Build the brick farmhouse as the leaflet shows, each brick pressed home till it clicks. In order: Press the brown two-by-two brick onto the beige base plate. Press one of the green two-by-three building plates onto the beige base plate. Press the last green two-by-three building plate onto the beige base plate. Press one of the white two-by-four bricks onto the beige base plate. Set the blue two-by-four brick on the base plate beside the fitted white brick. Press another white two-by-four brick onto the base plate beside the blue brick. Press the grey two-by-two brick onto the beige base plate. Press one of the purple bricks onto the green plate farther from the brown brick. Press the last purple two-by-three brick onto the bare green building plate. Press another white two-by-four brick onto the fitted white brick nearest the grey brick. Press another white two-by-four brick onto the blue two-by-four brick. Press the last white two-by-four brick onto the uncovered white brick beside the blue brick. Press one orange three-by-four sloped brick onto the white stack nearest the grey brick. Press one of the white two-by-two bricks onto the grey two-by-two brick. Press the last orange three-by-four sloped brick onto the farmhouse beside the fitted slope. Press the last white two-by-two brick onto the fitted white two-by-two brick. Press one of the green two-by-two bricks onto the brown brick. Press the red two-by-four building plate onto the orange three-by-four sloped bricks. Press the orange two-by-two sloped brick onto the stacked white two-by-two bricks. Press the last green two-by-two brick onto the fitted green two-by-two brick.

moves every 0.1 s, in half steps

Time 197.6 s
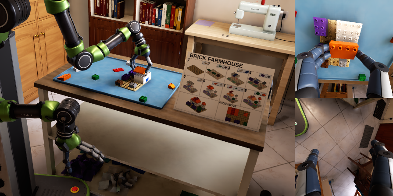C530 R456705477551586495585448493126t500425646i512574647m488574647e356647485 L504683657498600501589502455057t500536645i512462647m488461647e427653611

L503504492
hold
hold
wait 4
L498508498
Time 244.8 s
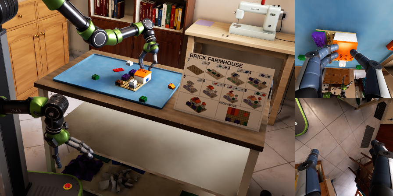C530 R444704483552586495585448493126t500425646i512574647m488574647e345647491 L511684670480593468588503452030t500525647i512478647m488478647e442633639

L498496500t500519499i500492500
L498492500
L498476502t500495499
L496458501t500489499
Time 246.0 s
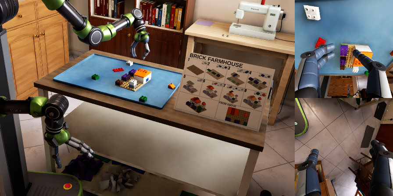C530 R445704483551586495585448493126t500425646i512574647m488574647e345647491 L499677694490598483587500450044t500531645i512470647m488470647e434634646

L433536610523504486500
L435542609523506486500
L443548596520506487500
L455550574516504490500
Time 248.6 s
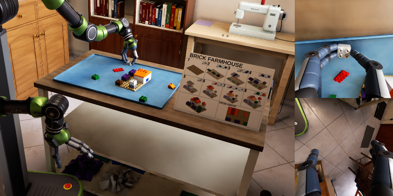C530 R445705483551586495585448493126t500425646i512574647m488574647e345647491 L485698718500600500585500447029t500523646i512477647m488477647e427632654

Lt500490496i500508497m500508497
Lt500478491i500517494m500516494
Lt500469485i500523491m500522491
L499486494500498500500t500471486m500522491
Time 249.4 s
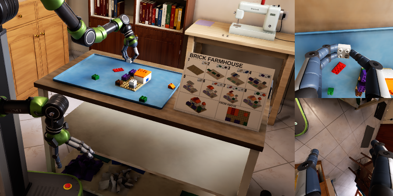C530 R445705483551586495585448493126t500425646i512574647m488574647e345647491 L486691714500600501586501449025t500521644i512479646m488479646e425636649

L515442371500492502500
L515450361500492502500
L516456357500492502500
L514462356500494502500
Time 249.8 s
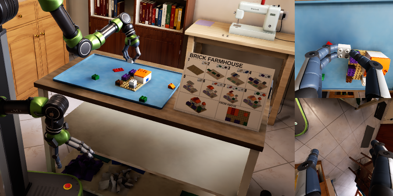C530 R445705483551586495585448493126t500425646i512574647m488574647e345647491 L489682690499600502588502453025t500521644i512479646m488479646e422646634

L516466357500494502500
L516470355
L516474353500498502500
L516478353
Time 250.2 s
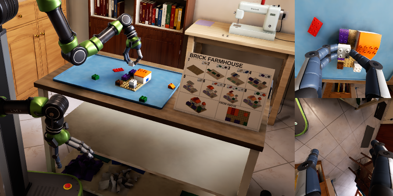C530 R445705483551586495585448493126t500425646i512574647m488574647e345647491 L491677668498600502589503455025t500521644i512479646m488479646e418651621

L516482353500500502500
L516492355500502502500
L516502355
L512520378500504502500
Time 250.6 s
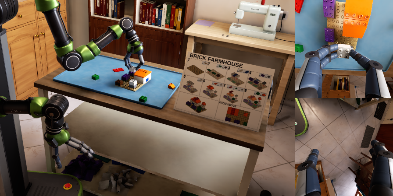C530 R445705483551586495585448493126t500425646i512574647m488574647e345647491 L494676645496600503589504454025t500521644i512479646m488479646e414654611

L506536416
L504540454
L499532480
L499520492
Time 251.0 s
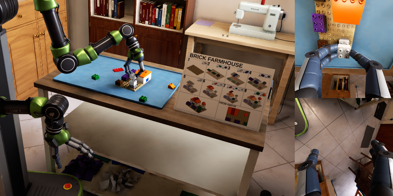C530 R445705483551586495585448493126t500425646i512574647m488574647e345647491 L495682637496600503588505453025t500521644i512479646m488479646e410656606

L498508498
hold
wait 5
L497498504
L499500508498500502500
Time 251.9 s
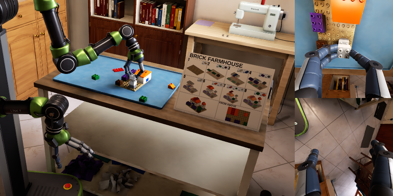C530 R445705483551586495585448493126t500425646i512574647m488574647e345647491 L495683637496600502588505453025t500521644i512479646m488479646e410656606

L499506508t500474488i500524490m500524490
L497514506
L495516503
L496514501
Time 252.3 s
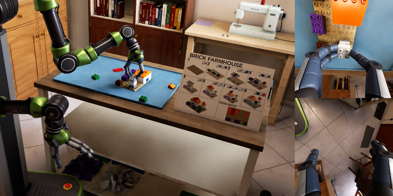C530 R445705483551586495585448493126t500425646i512574647m488574647e345647491 L495685638495600501588505453025t500521644i512479646m488479646e410656606

L497508504
L502506502
L504502499
L505502493
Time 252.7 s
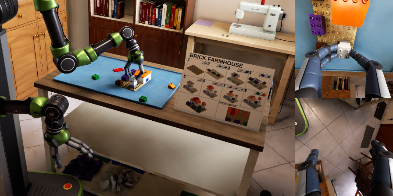C530 R445705483551586495585448493126t500425646i512574647m488574647e345647491 L495686638495600501588505453025t500521644i512479646m488479646e410656606

L499502492
L491502492
L488500496
L490500500
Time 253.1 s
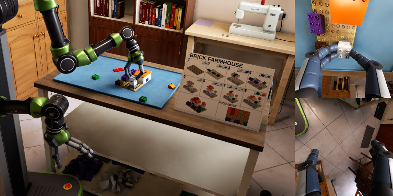C530 R445705483551586495585448493126t500425646i512574647m488574647e345647491 L495686637495600501588505453025t500521644i512479646m488479646e409656606

L497500504
L503500507
L503500505
L502502500
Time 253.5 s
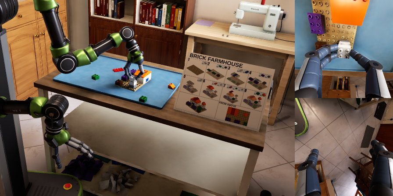C530 R445705483551586495585448493126t500425646i512574647m488574647e345647491 L495686637495600501588505453025t500521644i512479646m488479646e410656606

L500508498
L498514498
L498520500
L498526500
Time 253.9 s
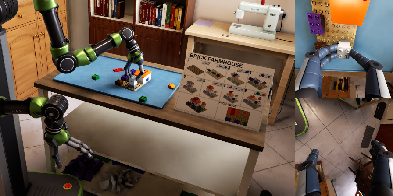C530 R444705483552586495585448493126t500425646i512574647m488574647e345647491 L495687638495600501588505453025t500521644i512479646m488479646e409656606

hold
L498520500
Lt500473487i500523491m500523491
L498518500
L498510500
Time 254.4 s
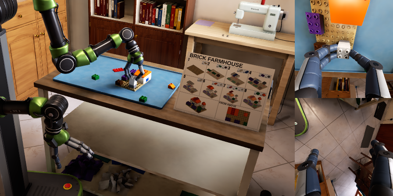C530 R444705483552586495585448493126t500425646i512574647m488574647e345647491 L495687637496600502588504453025t500520643i512478646m488478646e409656606

L498504500
L498502500
hold
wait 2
L498500500t500486495i500512497m500512497
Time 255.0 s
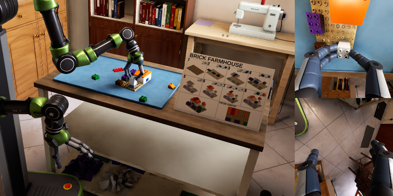C530 R444705483551586495585448493126t500425646i512574647m488574647e345647491 L495687637495600501588505453025t500520643i512478646m488478646e409656606

L498498500t500499500i500501500m500501500
L498496500t500501500i500499500m500499500
L498492500t500502500i500497500m500497500
L498474500t500503500i500497500m500497500
L501456494t500505500i500495500m500495500
L511448471500498498500t500507501m500495500
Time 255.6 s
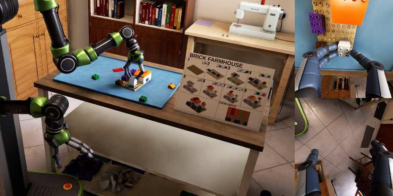C530 R445705483551586495585448493126t500425646i512574647m488574647e345647491 L495684638495600501588505453034t500525644i512474646m488474646e410656606

L522454441i500496500
L535472411499498496500
L542488391499498496500t500502501
L546504382499496494500
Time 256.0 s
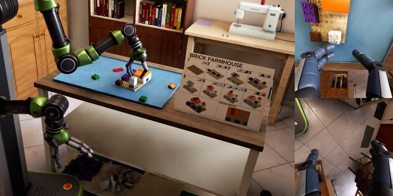C530 R445705483551586495585448493126t500425646i512574647m488574647e345647491 L500678626497600501589503454043t500530645i512470646m488470646e412656605

L546516382499496494500
L543530386499496494500
L540542395497496495500
L527550423
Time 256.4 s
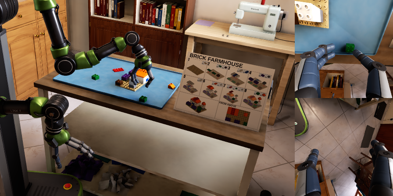C530 R445705483551586495585448493126t500425646i512574647m488574647e345647491 L507682608499600501590501456044t500531645i512470646m488470646e412656601

L516552454498498498500
L505538481
L501522494
hold
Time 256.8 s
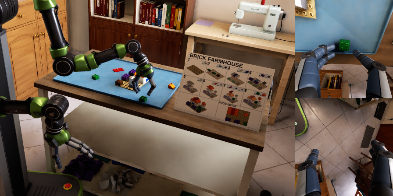C530 R445705483551586495585448493126t500425646i512574647m488574647e345647491 L509689602500600500590500457044t500531645i512470646m488470646e410656600

hold
hold
hold
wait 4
L498518502
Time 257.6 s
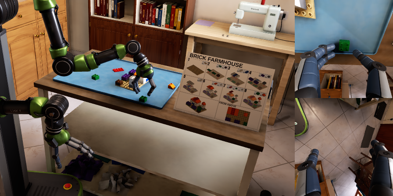C530 R445705483551586495585448493126t500425646i512574647m488574647e345647491 L509690602500600500590500457044t500531645i512470646m488470646e410656600

L498536502
L498548502
L498544502
L498530502
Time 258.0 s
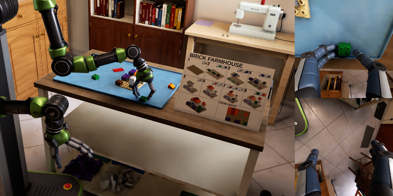C530 R445705483551586495585448493126t500425646i512574647m488574647e345647491 L509696603500600500590500457044t500531645i512470646m488470646e409656600

hold
hold
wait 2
Lt500495500i500505500m500505500
hold
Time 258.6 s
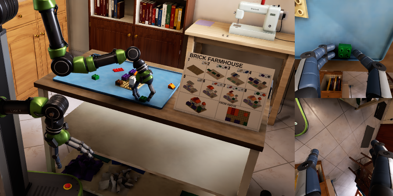C530 R445705483551586495585448493126t500425646i512574647m488574647e345647491 L509698603500600500590500457042t500530645i512471646m488471646e409656600

Lt500495500
Lt500495500i500504500m500505500
Lt500495500i500504500m500505500
Lt500495500i500504500
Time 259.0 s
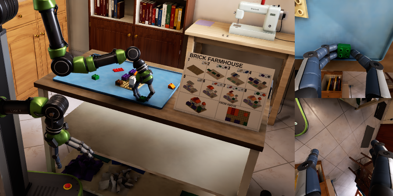C530 R445705483551586495585448493126t500425646i512574647m488574647e345647491 L509698603500600500590500457030t500524645i512476646m488477647e409656600

Lt500499500i500504500m500501500
Lt500494498i500504499m500504499
Lt500483493i500512496m500513496
Lt500473487i500520492m500522492
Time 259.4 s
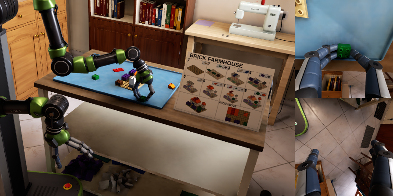C530 R445705483551586495585448493126t500425646i512574647m488574647e345647491 L509698603500600500590500457027t500522645i512478646m488478647e409656600

L494488501t500471486i500523491m500524491
L485470504m500524490
L461456514500502500500i500524491m500525490
L431452527500504502500t500474488
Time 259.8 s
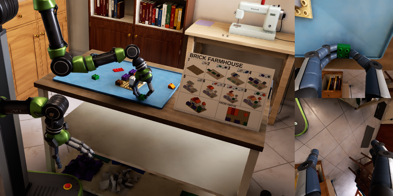C530 R445705483551586495585448493126t500425646i512574647m488574647e345647491 L508695603500600500590500457025t500520644i512478646m488478646e407657600

L404454541500506502500
L388460550500506502500
L384466562502506502500
L387472570
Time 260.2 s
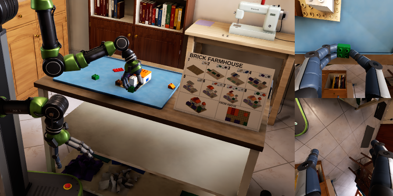C530 R445705483551586495585448493126t500425646i512574647m488574647e345647491 L494688610500600500589500454025t500520644i512478646m488478646e396657598

L397476584501502504500
L411482597501500504500
L431488610503498505500
L456496620503498505500
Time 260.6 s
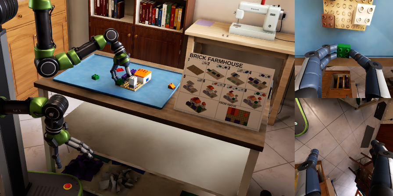C530 R444705483552586495585448493126t500425646i512574647m488574647e345647491 L478685623499600500589501453025t500520644i512478646m488478646e390657596

L477506612
L493516590
L500520559
L502516535
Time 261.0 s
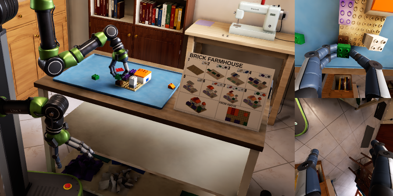C530 R445705483551586495585448493126t500425646i512574647m488574647e345647491 L475686641497600501589503454025t500520644i512478646m488478646e395657599

L501510516
hold
hold
hold
hold
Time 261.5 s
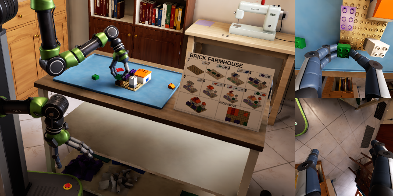C530 R445705483551586495585448493126t500425646i512574647m488574647e345647491 L475688643497600502589504454025t500520644i512478646m488478646e396657600

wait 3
L500506498502502502500
L500514498501504504500
L498518500
L497516504
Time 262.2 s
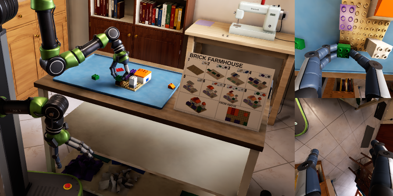C530 R445705483551586495585448493126t500425646i512574647m488574647e345647491 L475690643495600502588506453025t500520644i512478646m488478646e397657600

L499510504
L501506504
L504502499
L503502494
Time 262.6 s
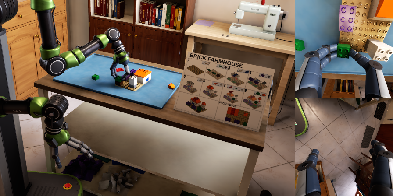C530 R444705483552586495585448493126t500425646i512574647m488574647e345647491 L475691643495600502588506453025t500520644i512478646m488478646e397657600

L499502492t500475489i500524490
L493502493
L492502497
L492500499
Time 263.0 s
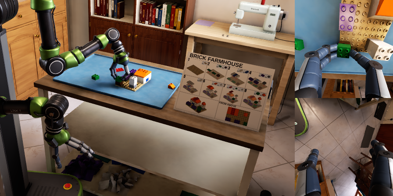C530 R445705483551586495585448493126t500425646i512574647m488574647e345647491 L475691643495600503588506453025t500520644i512478646m488478646e396657599

L498500502
L501500504
L502500502
L500502500
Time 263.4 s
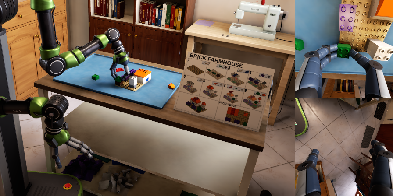C530 R444705483552586495585448493126t500425646i512574647m488574647e345647491 L475691643495600502588506453025t500520644i512478646m488478646e397657600

L500508500
L500516500
L498522500
L498526500
hold
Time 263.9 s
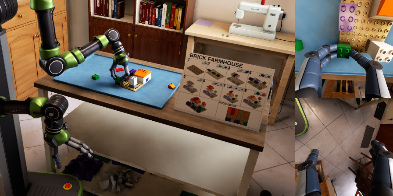C530 R444705483552586495585448493126t500425646i512574647m488574647e345647491 L475692643495600503588506453025t500520644i512478646m488478646e396657599

Lt500473487i500522492m500523491
hold
hold
L498512500
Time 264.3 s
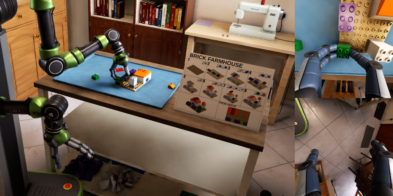C530 R444705483552586495585448492126t500425646i512574647m488574647e345647491 L475692643495600503588505453025t500520643i512478646m488478646e396657599

L498504500
L498502500
hold
hold
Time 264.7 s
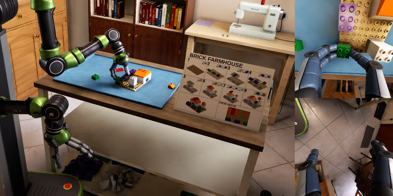C530 R444705483551586495585448493126t500425646i512574647m488574647e345647491 L475692643495600503588506453025t500520643i512478646m488478646e396658599

hold
L498500500500500500500t500486495i500512497m500512497
L498498500t500499500i500501500m500501500
L498496500t500501500i500499500m500499500
L498490500t500502500i500497500m500497500
L498466498t500503500i500496500m500496500
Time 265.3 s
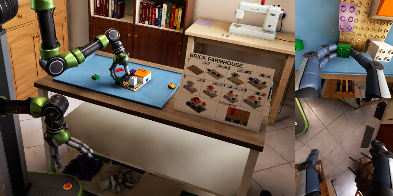C530 R445705483551586495585448493126t500425646i512574647m488574647e345647491 L475691643495600503588506453030t500523644i512476646m488476646e396657599

L500440498
L500422498i500498500
L500422500t500503501i500499500
L498444500t500504501i500499500m500499500
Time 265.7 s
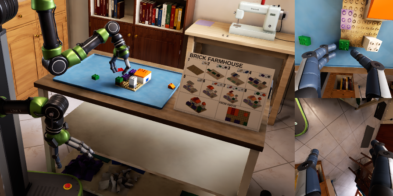C530 R444705483551586495585448493126t500425646i512574647m488574647e345647491 L475680643495600503588506453036t500526644i512473646m488473647e399657601

L498468500t500504501
Lm500499500
hold
Lt500501500
hold
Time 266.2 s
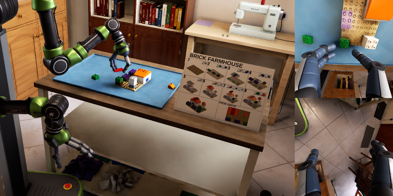C530 R444705483551586495585448493126t500425646i512574647m488574647e345647491 L475677643495600503588506453040t500529645i512472646m488472647e400657602

Lt500503501i500497501m500497501
Lt500514504i500486503m500487503
Lt500529504i500473503m500471503
Lt500537501i500461500m500465501
Lt500533497i500470498m500467497
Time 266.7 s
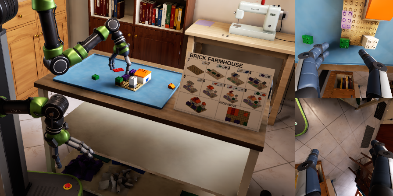C530 R445705483551586495585448493126t500425646i512574647m488574647e345647491 L475678643495600503588506453077t500548650i512454650m488454650e400657602

Lt500521496i500478496m500479496
Lm500489497
hold
hold
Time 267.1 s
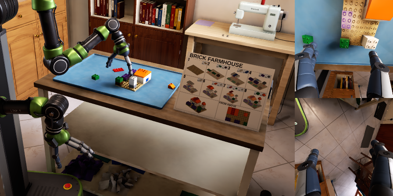C530 R445705483551586495585448493126t500425646i512574647m488574647e345647491 L475678643495600503588506453126t500575646i512427647m488427647e400657602

L497486504511510484500t500492500i500509500m500508500
L495472507522524465500t500488500i500512500m500512500
L489464516537546449500i500512500m500511500
L486466526550566445500t500490499i500511499m500510499
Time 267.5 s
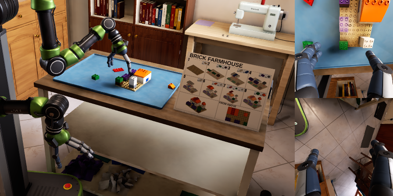C530 R445705483551586495585448493126t500425646i512574647m488574647e345647491 L475675644509599511583499444110t500564646i512438647m488438647e395657599

L486474534560580453500t500490500i500511500m500511500
L487482540569588465500t500489500i500512500m500511500
L491490543576590480500t500489500i500513500m500512500
L492496547582590493500t500490500i500512496m500511497
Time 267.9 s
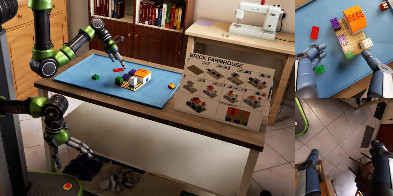C530 R444705483552586495585448493126t500425646i512574647m488574647e345647491 L474671651540586532550508414085t500553646i512451647m488450647e388657591

L492502547584588506500t500489496i500512491m500511493
L492504549586586516500t500489491i500513485m500512487
L492508549586582529500t500488485i500511487m500512486
L492510549587580539500t500489487i500510492m500511490
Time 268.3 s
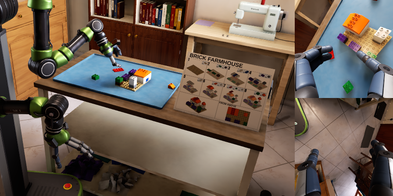C530 R444705483551586495585448493126t500425646i512574647m488574647e345647491 L473671658554571545512546412058t500540640i512466636m488464638e387657590

L494512550583576548500t500489491i500509497m500511495
L493512552580574558500t500490497i500505500m500503499
L493514552574574565500t500497499i500504500m500505500
L493516554571572571500t500498499i500501500m500501500
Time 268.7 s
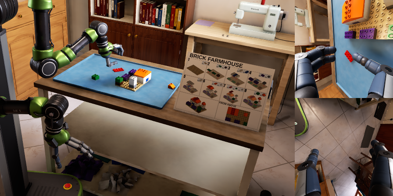C530 R444705483551586495585448493126t500425646i512574647m488574647e345647491 L472673667558563552459577452035t500527630i512475631m488474631e389657593

L493518554564574576500t500495498i500505499m500505499
L495518554558574581500t500497499i500501499m500501499
L493520552547576583500t500495498i500504499m500503499
L495522554538578585500t500500501i500498500m500500501
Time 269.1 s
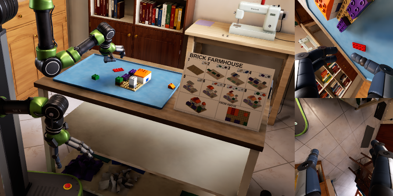C530 R444705483551586495585448493126t500425646i512574647m488574647e345647491 L471676676552568551420560502029t500524628i512478630m488477630e393657597

L493526552528582586500t500501501
L495528552518584586500i500498501m500499501
L493532552506588584500
L496534550494590582500
